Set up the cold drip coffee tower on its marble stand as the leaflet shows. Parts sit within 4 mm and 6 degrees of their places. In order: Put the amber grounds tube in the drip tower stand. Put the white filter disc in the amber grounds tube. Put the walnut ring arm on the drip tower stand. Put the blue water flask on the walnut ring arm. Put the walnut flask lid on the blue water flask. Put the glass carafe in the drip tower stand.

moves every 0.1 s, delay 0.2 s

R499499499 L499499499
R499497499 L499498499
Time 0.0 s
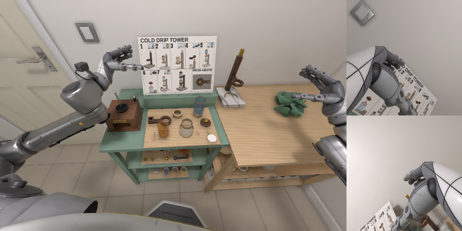C548 R614562346417489555555461574104t509490633i525612635m507613635r489613631e635604217 L459550369587499550550514414104t509510633i525388635m507387635r489387631e360592283

R500493499e500494501 L500494499e501495501
R500487499e500488501 L500488499e501489501
R499482499e500483501 L499482498e501483500
R499478498e501480501 L499478498e500479501
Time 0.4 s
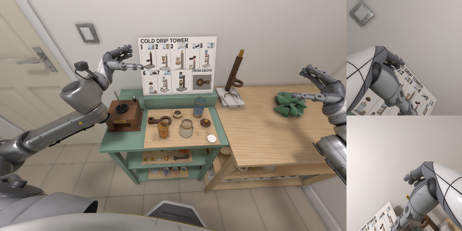C548 R614562346417489555555461574104t509490633i525612635m507613635r489613631e636603217 L459550369587499550550514414104t509510633i525388635m507387635r489387631e360592283

R499473498e502477502 L499473499e500475504
R500475499e501478502 L500475499e500478503
R500478500e500479502 L500478499e501480501
R500478499e500479501 L499478499e501479501
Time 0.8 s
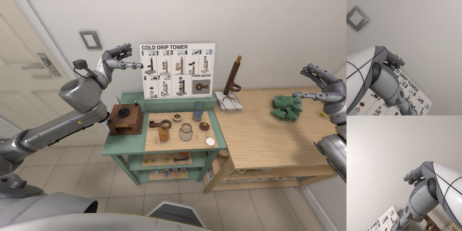C548 R614560346417489555555461574104t509490633i525612635m507613635r489613631e636603217 L459548369587499550550514414104t509510633i525388635m507387635r489387631e360590284

R499479499e500479501 L499479499e500480500
R499480499e500480501 L499479499e501480500
R499478499e500479501 L499479499e501480501
R500478499e500479501 L500478499e501479501
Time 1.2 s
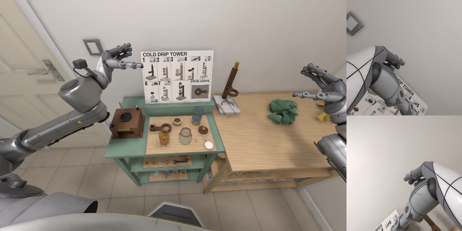C548 R614561346417489555555461574104t509490633i525612635m507613635r489613631e636603217 L459548369587499550550514414104t509510633i525388635m507387635r489387631e360591283

R500478499e500479501 L500478499e501479501
R499477498e500478501 L499477498e500478501
R499477498e500479501 L499478498e500479501
R499479499e500480502 L499480499e501481501
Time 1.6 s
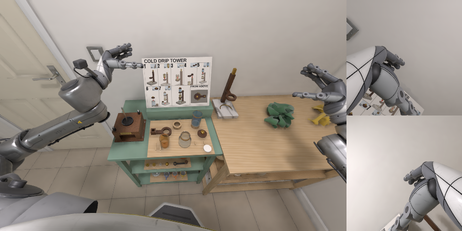C548 R614561346417489555555461574104t509490633i525612635m507613635r489613631e636603217 L459548369587499550550514414104t509510633i525388635m507387635r489387631e360590283

R500480499e500481502 L500480499e501481501
R500479499e500480502 L500479499e501481501
R500479499e500480501 L499479499e501480500
R499481499e499480501 L499481499e501481499
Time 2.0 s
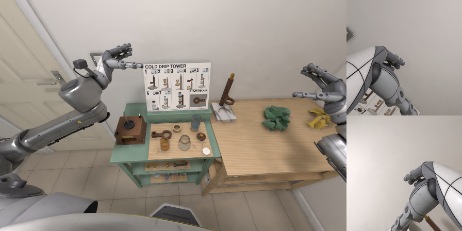C548 R614561346417489555555461574104t509490633i525612635m507613635r489613631e636603217 L459548369587499550550514414104t509510633i525388635m507387635r489387631e360591284

R499485499e498482501 L499485498e502484498
R499490498e498489501 L499490498e502491499
R499495498e499496501 Le501497500
hold
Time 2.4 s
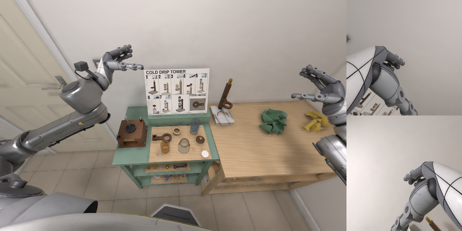C548 R614563346417489555555461574104t509490633i525612635m507613635r489613631e635604217 L459550369587499550550514414104t509510633i525388635m507387635r489387631e360592283

hold
hold
hold
B500499501
B498496509
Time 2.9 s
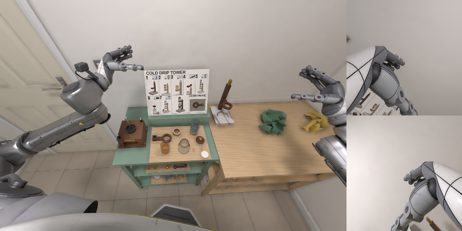C548 R614563346417489555555461574104t509490633i525612635m507613635r489613631e635604217 L459550369587499550550514414104t509510633i525388635m507387635r489387631e360592282

L500499499 B494489522
B490482536
B488475548
B485469559
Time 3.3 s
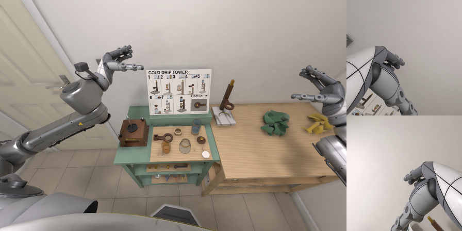C548 R614562345417489555555461574104t509490633i525612635m507613635r489613631e637604217 L459550369587499550550514414104t509510633i525388635m507387635r489387631e361592278

B483465567
B483463572
B483463573
B483464571
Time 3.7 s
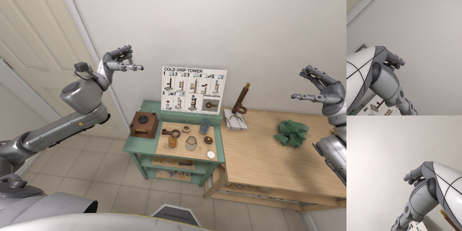C548 R614562345417489555555461574104t509490633i525612635m507613635r489613631e637604219 L459550369587499550549514414104t509510633i525388635m507387635r489387631e360592278

B484467565
B486471557
B489476546
B492483533
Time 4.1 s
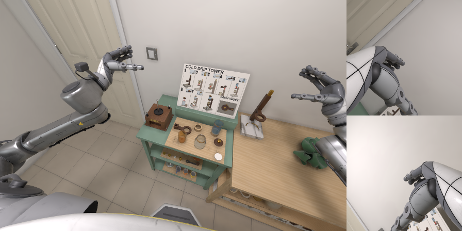C548 R614562346417489555555461574104t509490633i525612635m507613635r489613631e636604219 L459550369587499550549514414104t509510633i525388635m507387635r489387631e360592279

B495491519
hold
hold
hold
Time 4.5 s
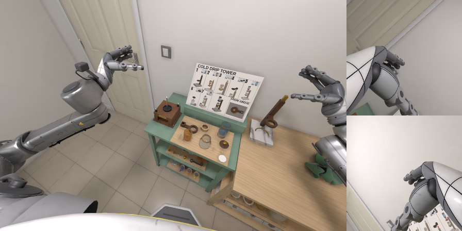C548 R613563346417489555555461574104t509490633i525612635m507613635r489613631e635604217 L459550369587499550550514414104t509510633i525388635m507387635r489387631e360592283

hold
hold
hold
hold
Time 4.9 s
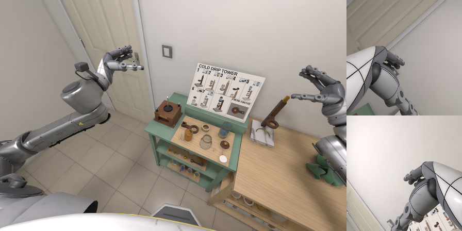C548 R614562346417489555555461574104t509490633i525612635m507613635r489613631e635604216 L459550369587499550550514414104t509510633i525388635m507387635r489387631e361592282

hold
hold
Rr500499500
Rr499481501
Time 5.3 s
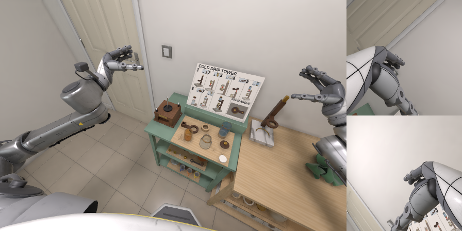C548 R614562346417489555555461574104t509490633i525612635m507613635r489613631e635604217 L459550369587499550550514414104t509510633i525388635m507387635r489387631e360592283

Rr499449488
Ri501500500r500435456
Rr501454447
Rr502483459
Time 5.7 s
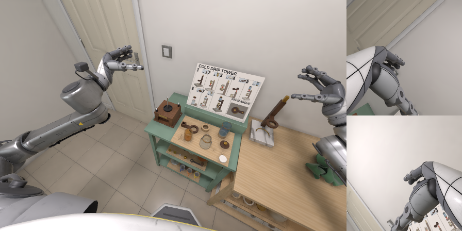C548 R614562346417489555555461574104t509490633i525612635m507613635r488574626e635604217 L459550369587499550550514414104t509510633i525388635m507387635r489387631e360592283

hold
Rr501499493
Rr500501495
R497502501500500499500
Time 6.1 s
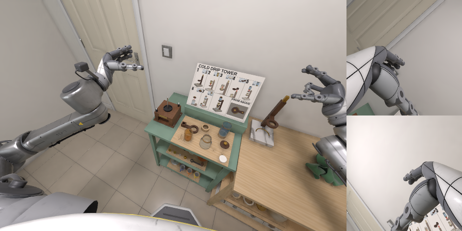C548 R614562346417489555555461574104t509490633i526612635m507613635r490542575e635604217 L459550369587499550550514414104t509510633i525388635m507387635r489387631e360592283

R491508508499501497500
R481518519498503493500
R468529529496503489500e496507524
R455539536495503484500e495507530
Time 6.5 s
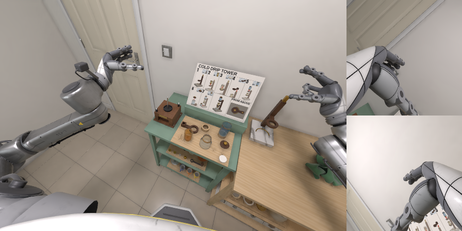C548 R611565349418492556554460574104t509490633i526612635m507613635r489543571e634606220 L459550369587499550550514414104t509510633i525388635m507387635r489387631e360592283

R441547539494502479500
R427554539493499473500
R416559535492496467500e489504549
R408563526493493462500e486501552
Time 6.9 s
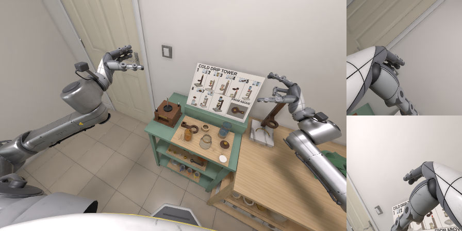C548 R593582363420513558547454575104t509490633i526612635m507613635r489544571e632609231 L459550369587499550550514414104t509510633i525388635m507387635r489387631e360592283

R404565513494488458500e485497554
R409563502496484454500e484493555
R418560491498480453500e484489553
R431555483500478454500e484485550
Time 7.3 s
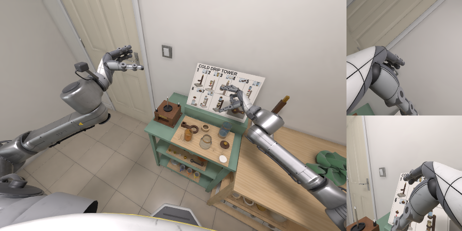C548 R551614374437563545504444583104t509490633i526612635m506613635r489544571e623611258 L459550369587499550550514414104t509510633i525388635m507387635r489387631e361592282

R446548478502478457500e484483545
R461540478502478462500e486483539
R474531480502480468500e487484533
R484522484501485476500e491486525
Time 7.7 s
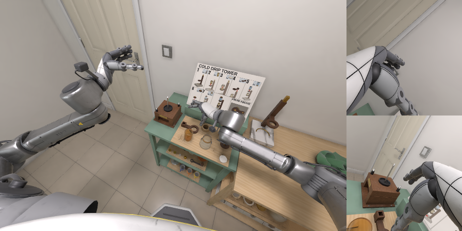C548 R525639367478592534446460574104t509490633i526612635m507613635r489544571e616606276 L459550369587499550550514414104t509510633i525388635m507387635r489387631e361592282

R491513488501490485500e494490517
R497506493500494493500e497494509
hold
hold
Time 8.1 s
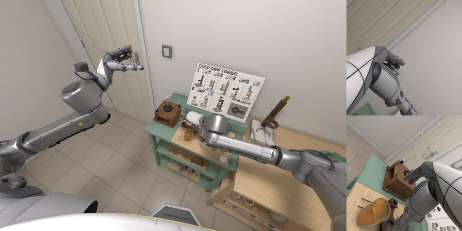C548 R519648361501594534423479560104t509490633i526612635m507613635r489544571e613602283 L459550369587499550550514414104t509510633i525388635m507387635r489387631e361592282

R500499499500500500500
R500499499
R501501498t501505501i500496501m500496500
R501504497t501509501i500493501m500493500
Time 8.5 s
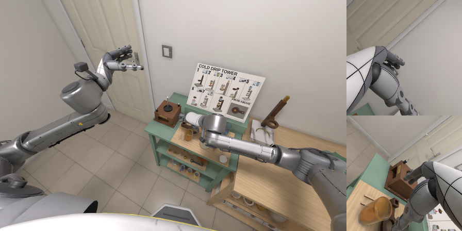C548 R519648361501594533422480559104t509490633i526612635m506613635r489544571e613602283 L459550369587499550550514414104t509510633i525388635m507387635r489387631e361592282

R502506496t502511500i500490500m500490500
R502508496t502510500i500490500m500490500
R502509496t502509500i500491499m500490500
R501508496t502510500i500491500m500489500
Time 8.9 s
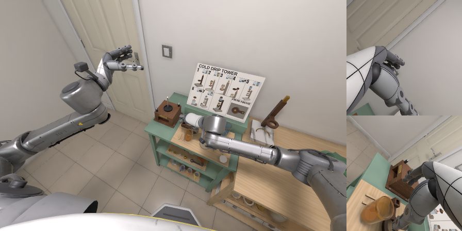C548 R520650361501594533422480559086t510501634i526602636m506604635r489544571e613604281 L459550369587499550550514414104t509510633i525388635m507387635r489387631e361592282

R501508496t501505500i500491500m500490500
R501509495t501504500i500495500m500495500
R501509496t500501500i500500499m501500500
R501508496t500508500i500498500m500497500r500500499
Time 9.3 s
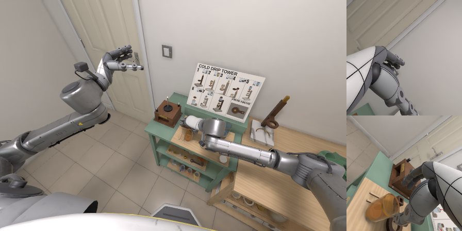C548 R520654359501594533422480559064t512510634i526591636m506591635r489544571e612606279 L459550369587499550550514414104t509510633i525388635m507387635r489387631e361592282

R501512497t500501500i500498500m500498500r500500501
R501518497t500502500r500500501
R501520498t500498500
R501516499
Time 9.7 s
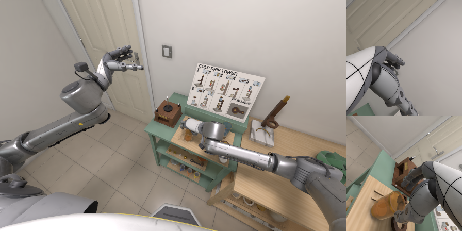C548 R520660358501594533422480559059t513514634i526589635m507589635r489543571e611610277 L459550369587499550550514414104t509510633i525388635m507387635r489387631e361592282

R501511499
hold
hold
hold
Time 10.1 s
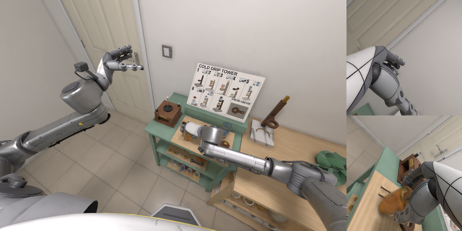C548 R520666358501594533422480559060t512513634i526588635m507589635r489544572e609613275 L459550369587499550550514414104t509510633i525388635m507387635r489387631e361592282

hold
hold
R501499498
R501498498
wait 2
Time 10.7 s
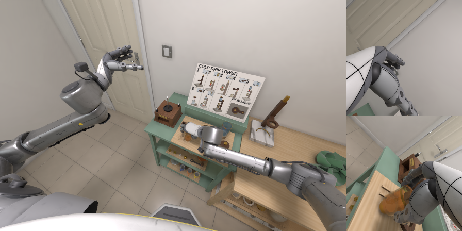C548 R520666358501594533422480559060t512513634i526588635m507589635r489544572e610613275 L459550369587499550550514414104t509510633i525388635m507387635r489387631e361592282

R501499499
hold
Rt500502500i500498500m500498500
Rt501505500i500495500m500495500
Rt501508500i500492500m500492500
Rt501505500i500495500m500495500
Rt500499500i500495500m500499500
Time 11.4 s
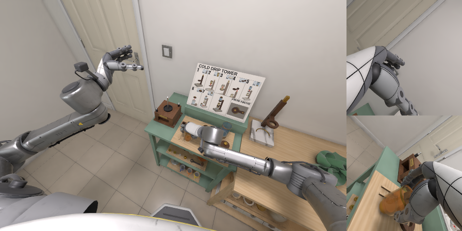C548 R520666358501594533422480559053t513516634i526585635m507585635r489544572e610612275 L459550369587499550550514414104t509510633i525388635m507387635r489387631e361592282

Rt500503500i500499500m500498500r500500499
Rt501510499i499497500m500496499r500500497
Rt501516498i499495499m500493498
Rt501516498i499494499r500500497
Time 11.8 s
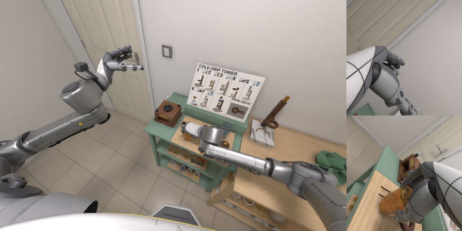C548 R520666358501594533422480559050t513516634i526581635m507583636r489544571e610612275 L459550369587499550550514414104t509510633i525388635m507387635r489387631e361592282

Rt501516498i499492499m500491498r500500497
Rt501516498m500492498r500500497
Rt501516497r500500497
Rt501516497r500500497
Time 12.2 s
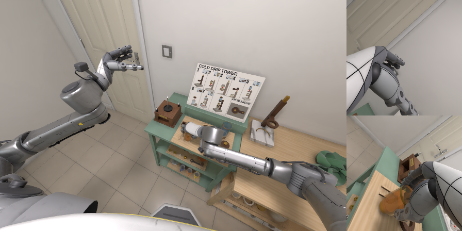C548 R520666358501594533422480559048t513518634i525581635m507582635r489544567e610612275 L459550369587499550550514414104t509510633i525388635m507387635r489387631e361592282

R501498499t501516498r500501497
R501493499t501515498r500501497
R501486499500501500500t501515498
R504474499500503500500t501516498r500501498
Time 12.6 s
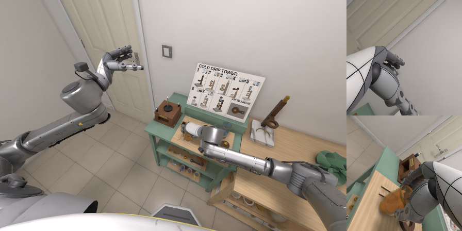C548 R521665358501594533422480559048t513518634i525581636m507582635r489544563e610612275 L459550369587499550550514414104t509510633i525388635m507387635r489387631e361592282

R509463499500505500500t501516498e511484507
R518458500500507500500t501516498r500501499e517478506
R527457501500507500500t501516498r500501499
R534459501500508500500t501516498i500493499
